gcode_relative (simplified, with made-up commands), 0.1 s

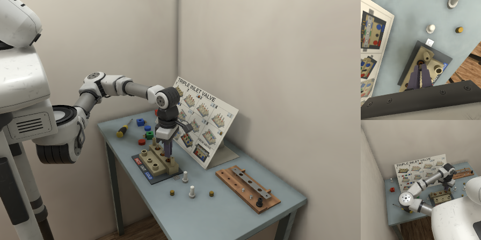R 591 -35 76, 0 0 -100, -77 -64 0, 7. Base. Camera 208 -750 646, 46 75 -47, 86 -51 1

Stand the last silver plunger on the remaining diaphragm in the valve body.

G91 G1 X0.0 Y0.0 Z-2.1 A0.0 B0.0 C0.0 S6.9
